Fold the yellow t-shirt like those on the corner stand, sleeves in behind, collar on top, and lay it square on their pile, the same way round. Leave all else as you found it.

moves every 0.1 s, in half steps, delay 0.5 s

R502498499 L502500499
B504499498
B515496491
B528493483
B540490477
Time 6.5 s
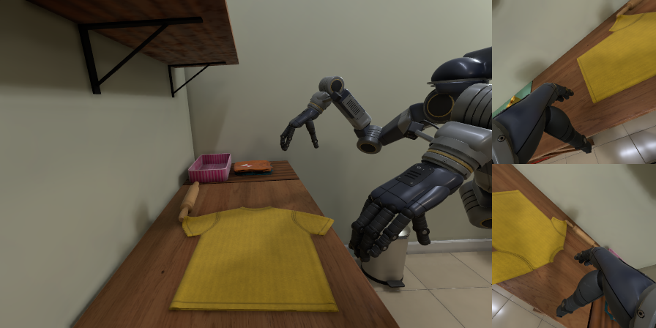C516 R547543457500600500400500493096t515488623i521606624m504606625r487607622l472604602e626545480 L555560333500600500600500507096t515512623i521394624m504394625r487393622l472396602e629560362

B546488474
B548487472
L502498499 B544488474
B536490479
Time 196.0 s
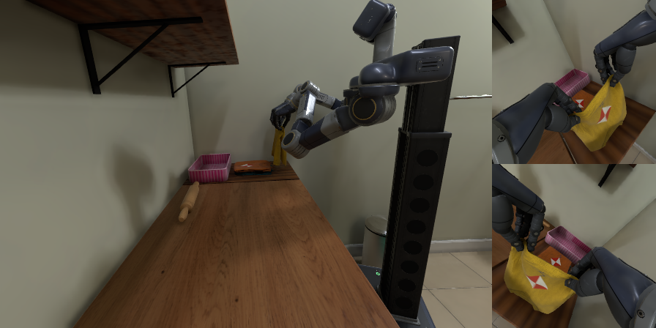C516 R544536581484598487403482485002t519537625i521554627m504553624r489549620l472549609e649520594 L545536551494595530592518464001t512462625i523447627m502445625r488457619l472451610e547545473

hold
hold
hold
hold
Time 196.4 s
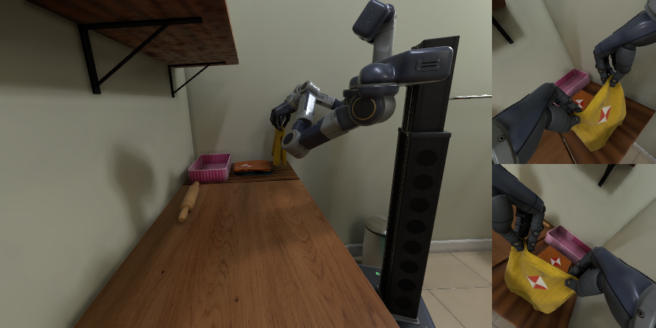C516 R544536582484598486403482485002t519537625i521554627m504553624r489549620l472549609e649520594 L545536551493595530592518464001t512462625i523447627m502445625r488457619l472451610e547544473

hold
hold
hold
hold
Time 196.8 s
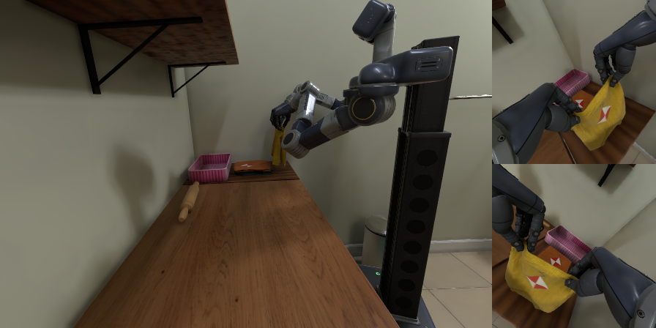C516 R544536582484598486403482485002t519537625i521554627m504553624r489549620l472549609e649520594 L545536551493595530592518464001t512462625i523447627m502445625r488457619l472451610e548544473

hold
hold
R506504500 L506506500
R512510501502500499500 L510512502500500498500
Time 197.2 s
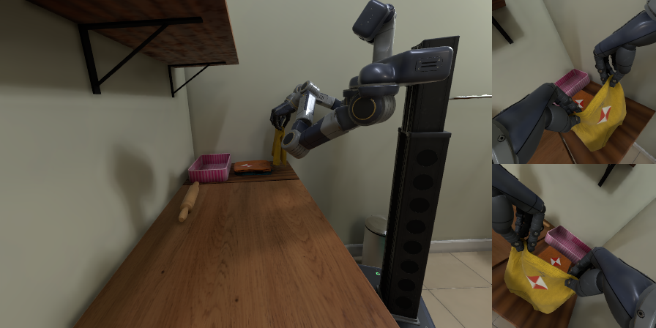C516 R544536582484598486403482485002t519537625i521554627m504553624r489549620l472549609e649520594 L545536551493595530592518464001t512462625i523447627m502445625r488457619l472451610e547544473

R514514502503500497500 L512516503499500498500
R510516502501498496500 L510516502499500498500
R506516501501498496500 L506516501499500498500
R504516501501500496500 L502516500499500496500
R501516502 L500516500
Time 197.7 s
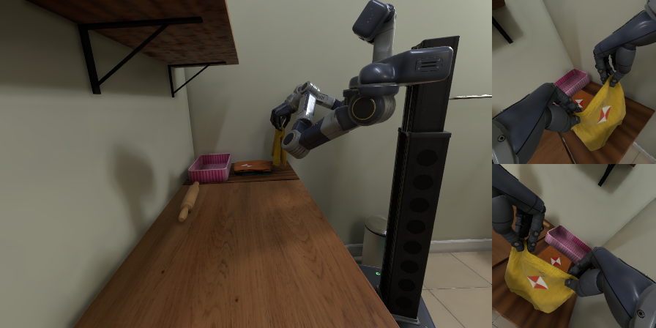C516 R544537582484598487403482485002t519537625i521554627m504553624r489549620l472549609e649520594 L545537551494595530592518464001t512462625i523447627m502445625r488457619l472451610e548545473

R498516501501500496500 L496516499501500496500
R488516499501500496500 L488518499499500496500
R480516499501500496500 L482516499499500496500
R476512498501500496500 L478512498499500496500
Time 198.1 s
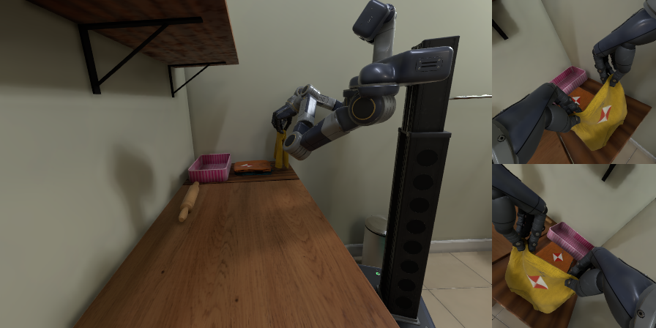C516 R546540583487598487402485485002t519537625i521554627m504553624r489549620l472549609e650522594 L547540552495596529592515464001t512462625i523447627m502445625r488457619l472451610e549546473

R476508496501500496500e475486508 L476508496
R474504496501500496500 L474504496499500498500
R474500497501500496500 L472500495499500496500
R472500497503500497500 L470500496499500496500
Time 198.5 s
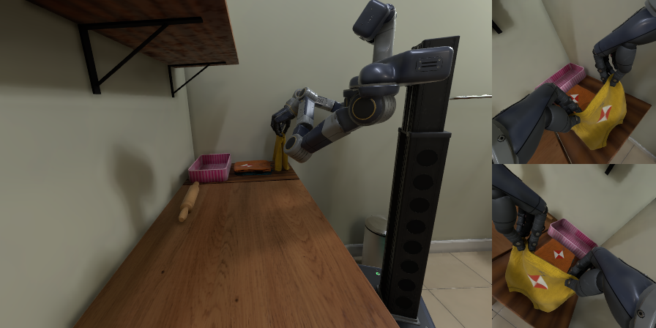C516 R545544583489599488402488485002t519537625i521554627m504553624r489549620l472549609e649523594 L546544553498596529592512464001t512462625i523447627m502445625r488457619l472451610e549549472

R468500496 L470500496
R468500496500500498500 L468500496500502498500
R468500496501500496500 L468500496499502496500
R468502496501500496500 L468502496
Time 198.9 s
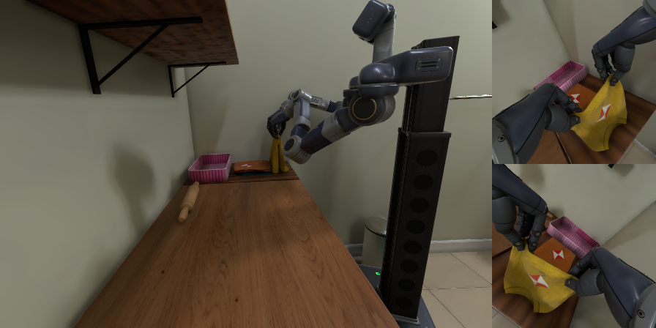C516 R539547583493599488402491485002t519537625i521554627m504553624r489549620l472549609e643520596 L540547553501596528593509464001t512462625i523447627m502445625r488457619l472451610e548549470

R468502496 L468502494500500498500
R470504496500500498500 L468504496501500496500
R470506496501500496500e461486500 L468506496
R468506496 L468506496499500498500
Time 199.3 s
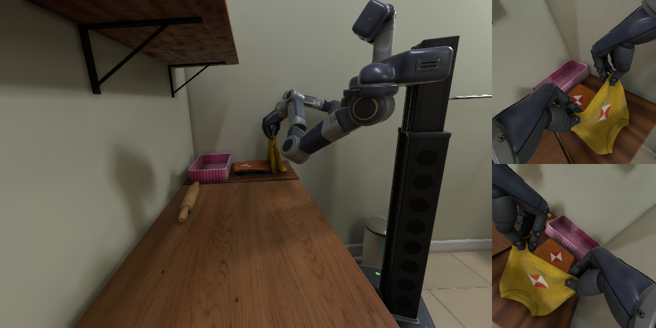C516 R532547583495599489401494485002t519537625i521554627m504553624r489549620l472549609e635519597 L533547553504596527593506463001t512462625i523447626m502445625r488457619l472451610e546549468

R468506496502500499500 L468508496
R470510496503500497500 L468508496499500498500e488494491
R470510496 L470510495501500496500e488494491
R470510496500500498500 L470510495501500496500
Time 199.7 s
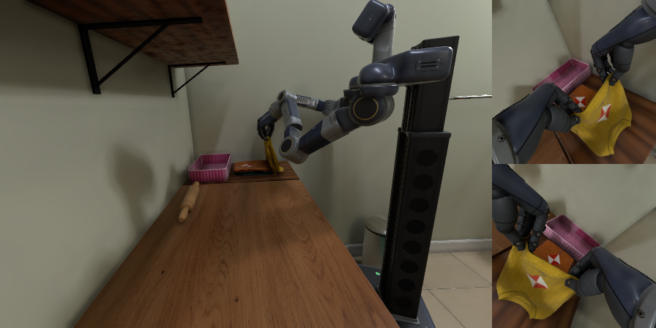C516 R525548583498599489401496485002t519537625i521554627m504553624r489549620l472549609e627518597 L525549553507596527593504463001t512462625i523447626m502445625r488457619l472451610e544549467

R470510496500500498500 L472512497499502496500
R472512497501500496500 L470510496
R472512497501500496500 L472512495500500498500
R472514495501500496500 L472514495501500496500
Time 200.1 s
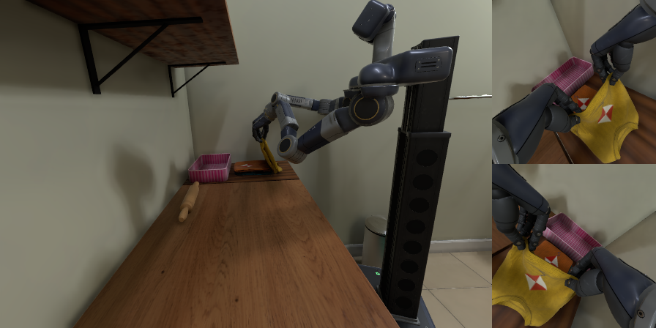C516 R517551583500599490401499485002t519537625i521554627m504553624r489549620l472549609e620516597 L518551552509596526593501462001t512462625i523447626m502445625r488457619l472451610e542548465

R474516496 L474516496499502496500
R476516498501500496500 L474516496
R476516498 L474516496500500498500
R476516496503500497500 L476516496501500496500
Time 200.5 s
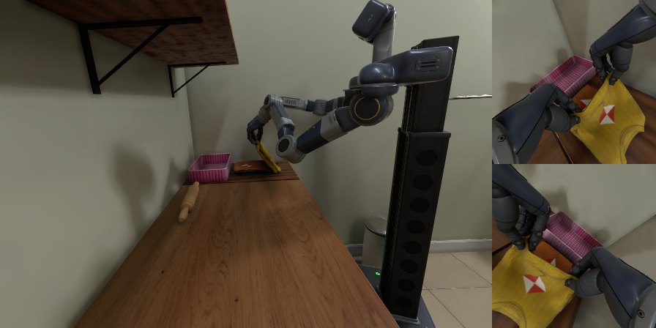C516 R511554582503599490401501485002t519537625i521554627m504553624r489549620l472549609e612516595 L511553552512596525592499462001t512462625i523447626m502445625r488457619l472451610e541547463

R476516496e470498488 L476516496499500496500
R478514497500500498500e470496488 L478516497
R480514497500500498500 L480516497500502498500
R482514497500500498500 L483514496501502496500
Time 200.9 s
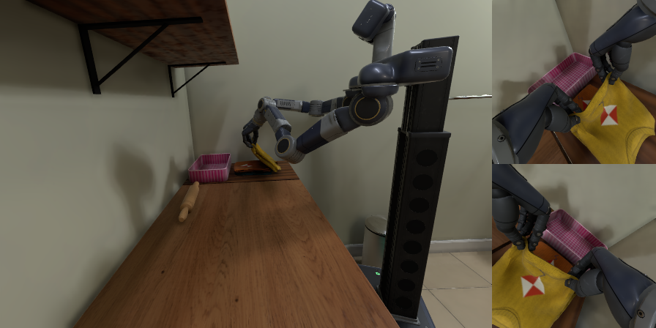C516 R505557582506599490401504485002t519537625i521554627m504553624r489549620l472549609e605517593 L506557552514596525592496461001t512462625i523447626m502445625r488457619l472451610e540547462

R483516496500500498500 L483514496
R482514497500500498500 L483514496500500498500
R484514498502500499500 L483514496
R486514497502500499500 L484514496500500498500
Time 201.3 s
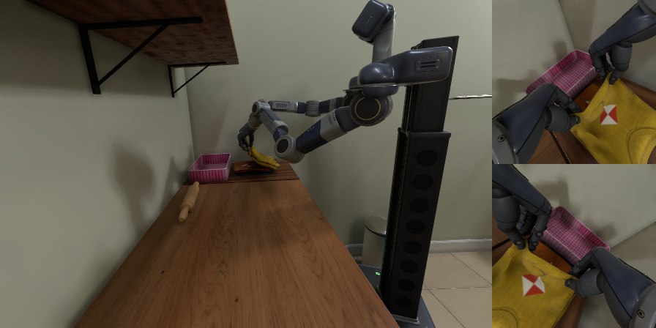C516 R500561582508599491401506485002t519537625i521554627m504553624r489549620l472549609e599516591 L501561552517596524592494461001t512462625i523447626m502445625r488457619l472451610e539547462

R486514497500500498500 L486514497
R488512497500500498500 L488512497498500500500
R490512498 L488512497
R490512498 L491512496500500498500
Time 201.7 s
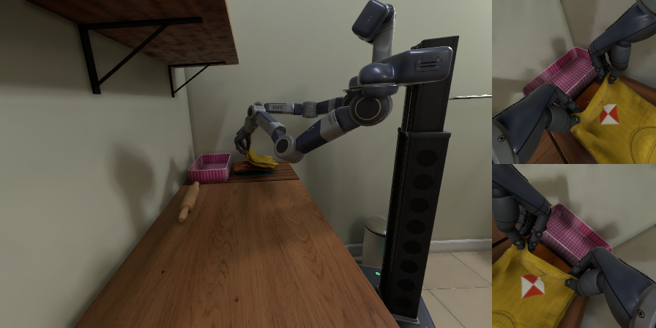C516 R495565582510599491401508485002t519537625i521554627m504553624r489549620l472549609e594517588 L496565551519595524591492460001t512462625i523447626m502445625r488457619l472451610e539547461

R492508498500500498500 L493510496
R495502497 L495504497
hold
R502498499
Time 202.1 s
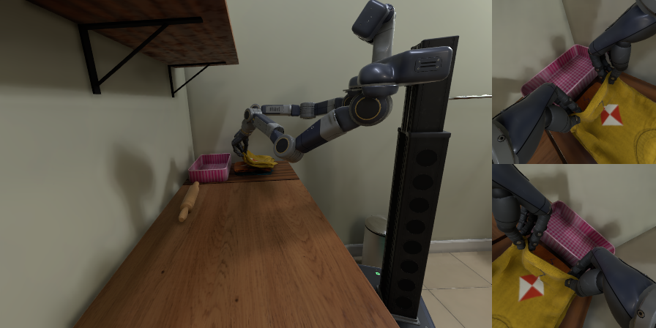C516 R492568582511599491402510485002t519537625i521554627m504553624r489549620l472549609e590519586 L493568551520595524591490460001t512462625i523447626m502445625r488457619l472451610e539546462

L503498497
hold
hold
R501498496
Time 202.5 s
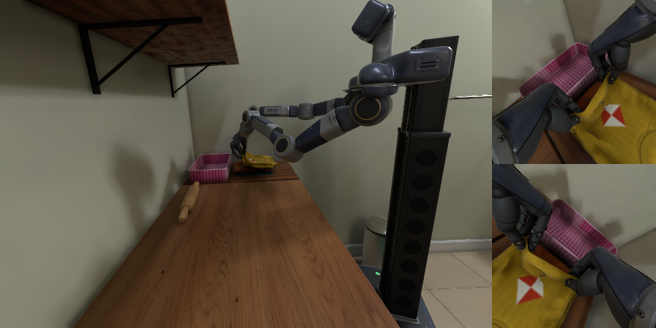C516 R490570581512599491402511485002t519537625i521554627m504553624r489549620l472549609e587519584 L491570551521595524591490460001t512462625i523447626m502445625r488457619l472451610e539546462

hold
hold
R503496497
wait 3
R497502497 L497500497
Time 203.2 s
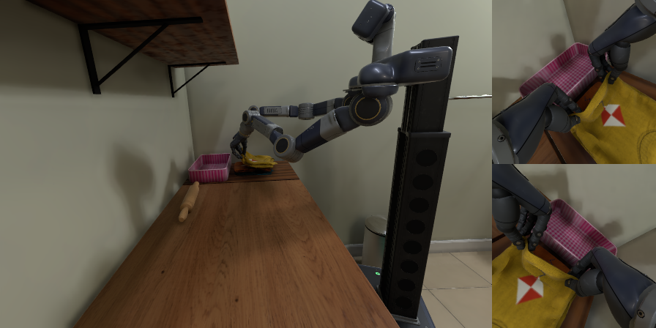C516 R490570581512599491402511485002t519537625i521554627m504553624r489549620l472549609e587519584 L491570551521595524591490460001t512462625i523447626m502445625r488457619l472451610e539546462

R492504498 L492504498500502498500
R488508497 L488508497
R488510497500500498500 L488510497
R486510497 L486510497500500498500
R486510497 L486510497
R486512498500498498500 L484512498
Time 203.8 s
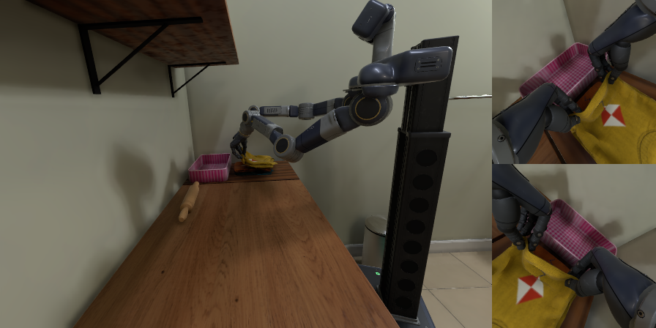C516 R490570581512599491402511485002t519537625i521554627m504553624r489549620l472549609e587519584 L491571551521595524591490460001t512462625i523447626m502445625r488457619l472451610e538546462

R486512498 L486512498498500500500
R486512497502500499500 L486510497499500498500
R488510497 L488510497
R492508498500500498500 L490510498
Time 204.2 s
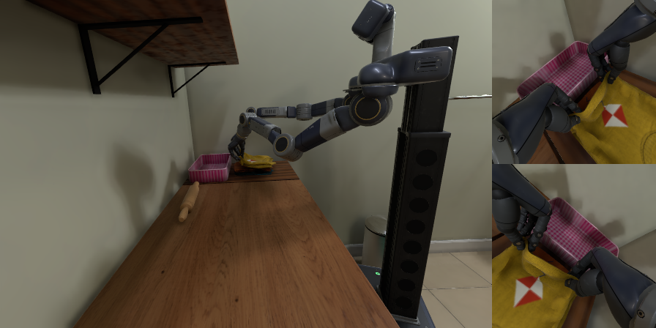C516 R487573581513599491402512485002t519537625i521554627m504553624r489549620l472549609e583520581 L488573551523594524591488459001t512462625i523447626m502445625r488457619l472451610e538545462

R495508497500500498500 L495506497500500500500
L499504496
hold
hold
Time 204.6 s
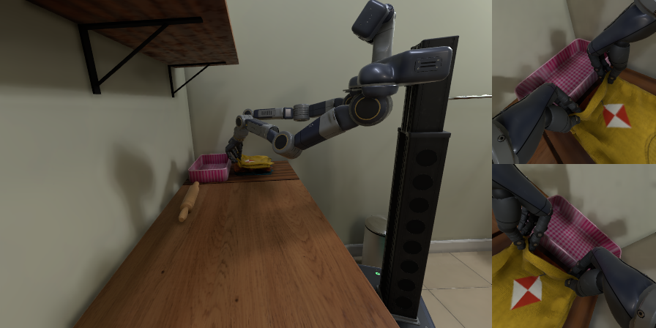C516 R484576581514599492402513485002t519537625i521554627m504553624r489549620l472549609e578520576 L485576551524594523590487459001t512462625i523447626m502445625r488457619l472451610e538543463

L501498496
hold
hold
hold
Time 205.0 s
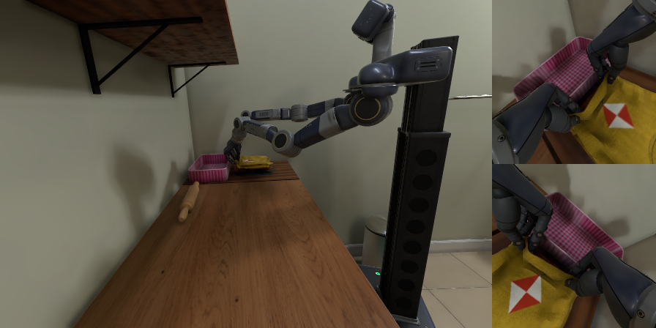C516 R482578581515598492402514485002t519537625i521554627m504553624r489549620l472549609e575520573 L483578551525594523590486459001t512462625i523447626m502445625r488457619l472451610e537542464

hold
Rt502539479i498475488m500493496r500501500l500501500 Lt508461479i496525488m502510495r500499500l500499500
R503496497t499522490i499489495m500501499r499508501l499507501 L503496497t506478491i498511495m502502498r499491502l499495500
R505496497t497499498i500507499m500511501r499516502l499517501 Lt504502499i499491500m502491500r499481503l498483501
R505494497500500502500t496488500i500513499m501514501r500513501l500518500 L503496497t503513500i499490499m501488500r500481502l500480500
Rt497485500i500515499m500512501r500511501 L505496497t503516500i498485498m500489500r501488500l501486499
R505496497t498488500i500510498r500506500l501507499 L505494497m500494500r500491499l502494499
R505494495t499496500i500502499m500502500 L505494497501500502500t500504500i500495500m500499500l501498499
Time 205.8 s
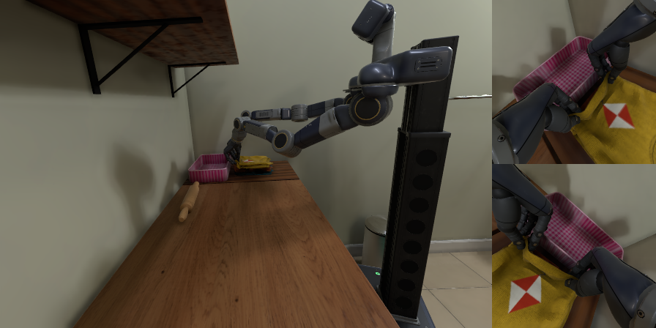C516 R482578581515598492402514485002t519537625i521554627m504553624r489549620l472549609e575520573 L483578551524594523590486459001t512462625i522447626m502445625r488457620l472451610e537542464

Rm500499500 Lr500496500
R505494497t500501501i500498501 L503496497t500499500i500502500l500499500
R505496497500500502500t501501500 L502494499t500499500i500501500
R505496497 Lt500499500
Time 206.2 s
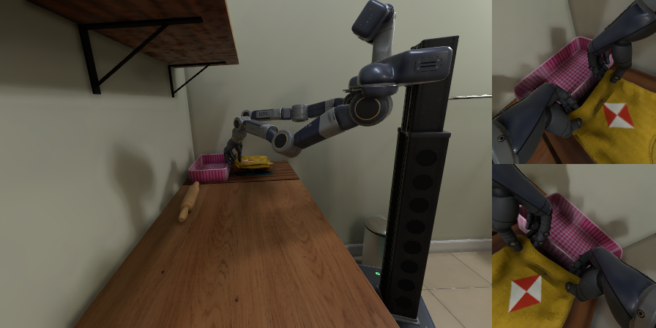C516 R482577582515599492402513485018t516531624i521564626m504565625r488564621l471566610e576521574 L483577551524594523590486459017t515468624i521439626m504434625r487438622l471433610e537542464

L505496497
hold
hold
hold
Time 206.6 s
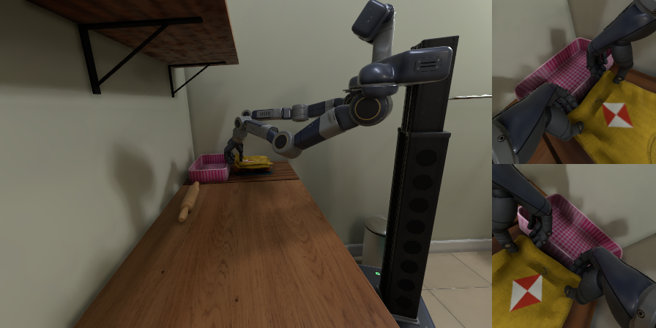C516 R483577582515599492402513485030t514524624i521569625m504568625r488568621l472571609e576520575 L483577551524594523590488459029t515476624i521431625m504432625r488431621l472430609e538543463

hold
hold
hold
hold
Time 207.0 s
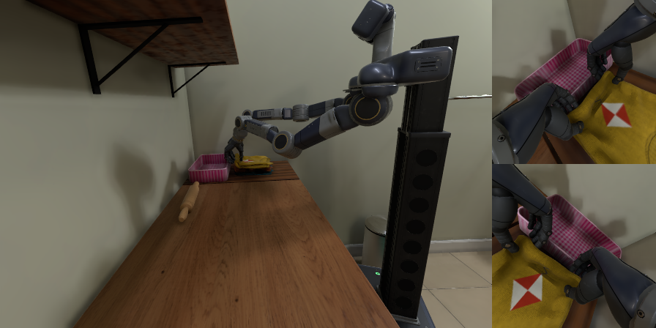C516 R483576582514599491402512485028t515525624i521568626m504568626r488568621l472571609e577521575 L484576551524594523590488459028t515475624i521431625m504432625r488431621l472429609e538543463

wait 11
R501492496501500502500 L499494498501500502500
R499486496 L497488497
R497484497499500504500 L497484497501498504500
R497482495499500506500 L497482495500498506500
R499480496500500506500 L499482496500498506500
R503478497500500508500e509492513 L501480496500498508500
R504478499498500510500 L503478497499498510500
R507478498498500510500 L507478498499498510500
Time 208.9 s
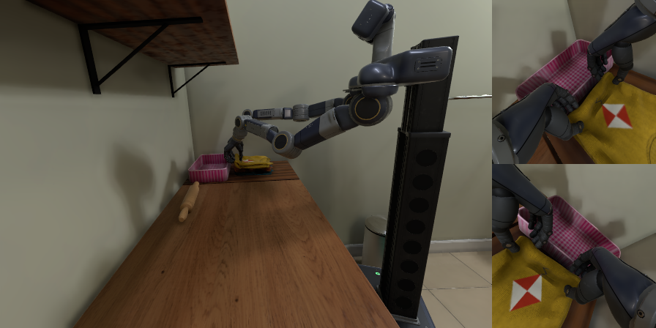C516 R483575582513599492402511485028t515525624i521568626m504568626r488568621l472571609e577520576 L483575551523594524591489459028t515475624i521431625m504432625r488431621l472429609e537543463

R507478498498500508500 L507480498499496510500
R507480498500500508500 L507482498499496510500
R507484496500500508500 L509484498500498508500
R509488496499500506500 L509486498500498506500
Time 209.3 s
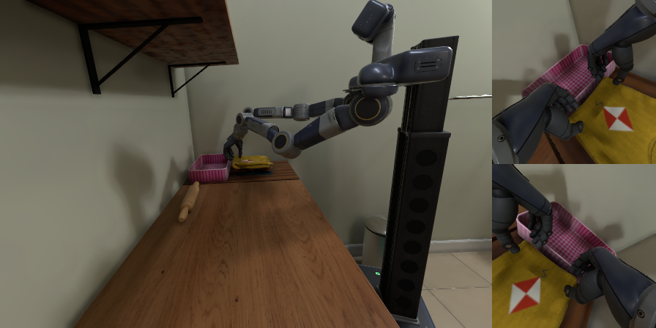C516 R482571581508599491401507485028t515525624i521568626m504568625r488568621l472571609e579519578 L482572551517595524592493461028t515475624i521431625m504432625r488431621l472429609e537543463

R507492498499500504500
L503496497500500502500
hold
hold
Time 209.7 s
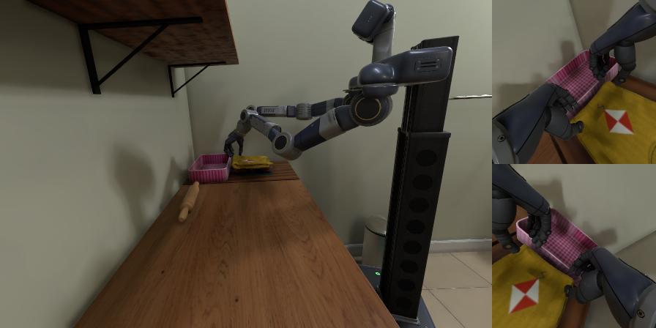C516 R482568582502599490401501485028t515525624i521568626m504568625r488568621l472571609e584519582 L483568551510597524593500463028t515475624i521431625m504432625r488431621l472429609e537544462

R509486490500500502500t500496500i500504500m500504500r500505500l500504500 L505488489500500502500t500504500i500496500m500496500r500496500l500496500e494498492
R514474485499502504500t500488500i500513500m500513500r500513500l501512500 L511474480501500504500t500513500i500487500m500487500r500487500l500488500e491502485
R519466482501502504500t500480500i500520500m500517500r500518501l500517500 L515466475501500504500t500520500i500480500m500482500r500482501l500481500
R520462478501502504500t500475500i500524500m500520501r500522500l500520497 L518464471500498506500t500525500i500476500m500479501r500478500l500480497
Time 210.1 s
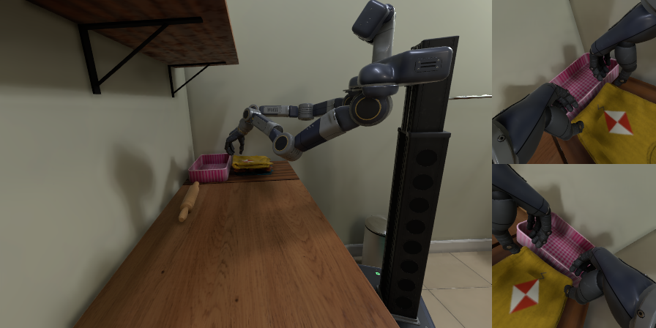C516 R483566582498599489401497485028t515525624i521568626m504568625r488568621l472571609e587520584 L484566551506597524593503464028t515475624i521431625m504432625r488431621l472429609e538544462

R523462475499504506500t500481500i500518500m500519500r500517500l500514496 L518464470499498506500t500519500m500481500r500483500l501487496
R523462473499504506500m500513499r500512499l500509496 L519464468499500506500i500490499r500488499l500492496
R526464471499504504500t500496500l500505498e525482515 L519464466499500506500
R529466468499504504500r500502500l500502500 L522468462499500504500r500498500
